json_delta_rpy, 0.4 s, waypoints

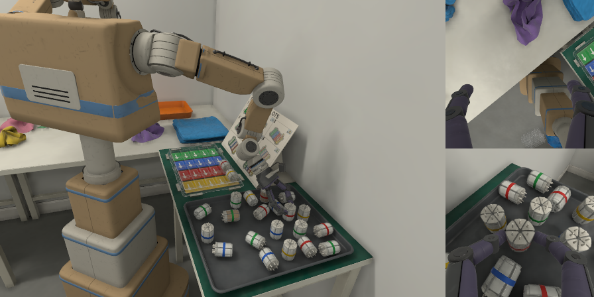R 118 -656 63, -22 -72 -66, -95 30 0, 33, tips 0 -25 146, 0 25 146. L 413 228 373, 0 0 -100, 0 -100 0, 126, tips 0 75 146, 0 -74 147. Base. Camera -632 -662 634, 85 28 -45, 34 -94 5

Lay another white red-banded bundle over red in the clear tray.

{"right": {"position": {"x": 25.5, "y": 56.4, "z": 55.9}, "rotation": {"roll": 11.0, "pitch": -3.3, "yaw": -5.3}, "grip": 0.14, "thumb": {"thumb_x": 0.0, "thumb_y": 12.6, "thumb_z": -3.9}, "index": {"index_x": 0.0, "index_y": -16.9, "index_z": -5.7}}, "left": {"position": {"x": -0.1, "y": 0.1, "z": 0.0}, "rotation": {"roll": -0.1, "pitch": -0.1, "yaw": 0.0}}, "base": {"forward": 0.0, "left": 0.1, "turn_left": 0.0}}
